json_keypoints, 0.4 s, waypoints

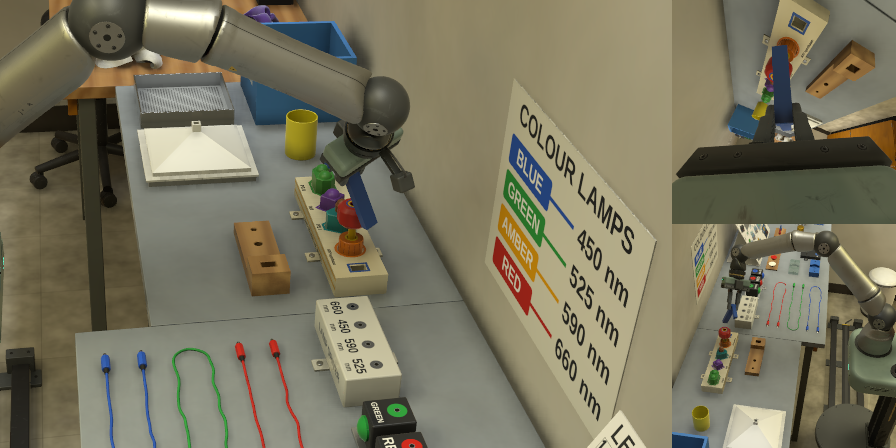R 658 29 206, 2 62 -78, -86 -38 -33, 21. Base. Camera 257 -1393 1002, 22 83 -52, 97 -22 6
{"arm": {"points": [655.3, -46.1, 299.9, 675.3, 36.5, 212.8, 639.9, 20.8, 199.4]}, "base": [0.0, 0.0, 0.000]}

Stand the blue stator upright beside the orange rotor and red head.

{"arm": {"points": [679.0, -55.7, 258.5, 695.0, 27.6, 172.2, 664.7, 22.3, 167.2]}, "base": [0.0, -0.4, 0.000]}
